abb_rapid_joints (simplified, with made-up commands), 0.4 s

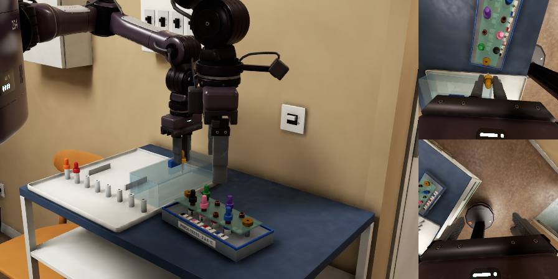R joints 135 32 -131 99 -72 34 148, 505 -199 356, 0 0 -100, 0 -100 0, 110. L joints 94 62 -106 104 -77 -1 89, 451 310 171, 0 0 -100, -68 -73 0, 20. Torso joints 895. Base. Camera 452 -897 620, 6 95 -31, 100 -5 2
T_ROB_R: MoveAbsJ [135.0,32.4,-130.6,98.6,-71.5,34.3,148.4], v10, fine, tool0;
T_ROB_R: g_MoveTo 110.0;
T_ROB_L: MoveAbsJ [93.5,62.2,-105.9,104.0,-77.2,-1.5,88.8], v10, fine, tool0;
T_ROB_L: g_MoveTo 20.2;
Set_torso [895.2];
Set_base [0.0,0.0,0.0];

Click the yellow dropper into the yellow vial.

T_ROB_R: MoveAbsJ [135.3,32.4,-130.5,98.8,-71.7,34.5,148.4], v10, fine, tool0;
T_ROB_L: MoveAbsJ [96.0,44.0,-113.0,86.7,-71.1,5.1,89.5], v300, fine, tool0;
T_ROB_L: g_MoveTo 0.2;
Set_torso [892.9];
Set_base [-0.1,0.0,0.0];
